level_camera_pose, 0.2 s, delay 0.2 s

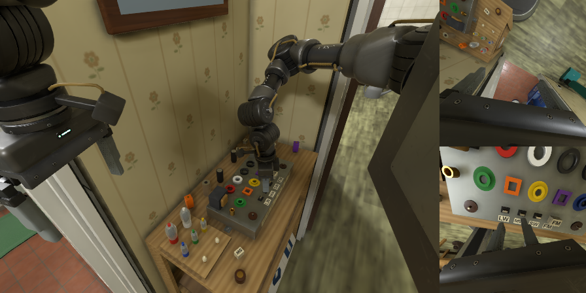R 132 558 540, 8 100 0, 14 -1 99, 34. L -202 218 205, 0 100 0, -28 0 -96, 110. Base. Camera 671, -3 58 82, 100 6 0
R533640385508600500514499599034 L449555301500600500472500404110 B500500500

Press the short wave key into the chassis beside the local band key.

R522641365505600501480500598034 L450554301
